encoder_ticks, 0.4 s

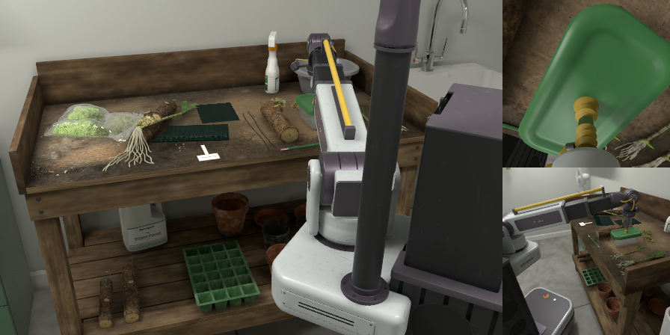R joints 61 100 93 93 0 -101 -60, 370 -570 655, 0 0 -100, -1 -100 0, 0. Torso joints 507. Camera -228 923 1242, 44 -77 -46, -87 -49 -1
2739,3190,93,93,2050,904,1360,0,507

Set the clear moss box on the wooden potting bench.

2739,3180,92,92,2050,915,1361,0,507
